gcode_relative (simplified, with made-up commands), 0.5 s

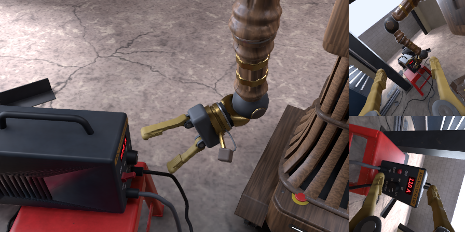R 450 -372 470, 67 -62 -41, 19 -39 90, 100. L 361 74 718, 0 -100 -7, -91 3 -41, 100. Camera 818 -117 1000, -62 -37 -69, -51 86 -1

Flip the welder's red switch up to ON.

T1 G91 G1 X-2.8 Y2.8 Z5.3
